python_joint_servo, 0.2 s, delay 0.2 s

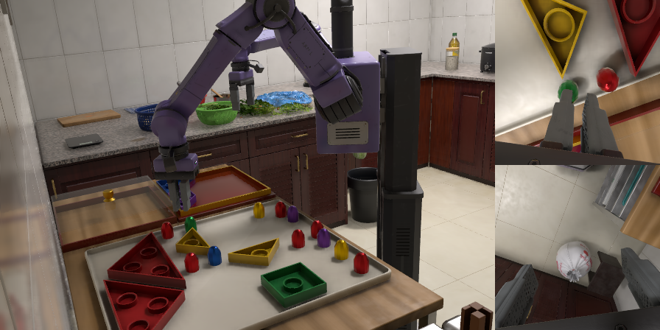R joints 150 61 46 123 85 104 -140, 400 -245 200, 0 0 -100, 36 93 0, 94. L joints 154 19 -17 109 0 -49 -91, 449 412 85, 0 -1 -100, 100 1 0, 14. Torso joints 726. Base. Camera 94 1388 502, 18 -93 -31, -98 -16 -8
right.servo_j([2.612, 1.064, 0.805, 2.155, 1.480, 1.810, -2.448])
right.gripper.move(0.094)
left.servo_j([2.694, 0.329, -0.298, 1.896, 0.005, -0.847, -1.591])
left.gripper.move(0.014)
torso.move(0.726)
base.move(0.000, 0.000, 0.000)

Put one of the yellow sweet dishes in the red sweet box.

right.servo_j([2.613, 1.066, 0.803, 2.156, 1.478, 1.811, -2.450])
left.servo_j([2.654, 0.499, -0.369, 1.815, -0.139, -0.823, -1.823])
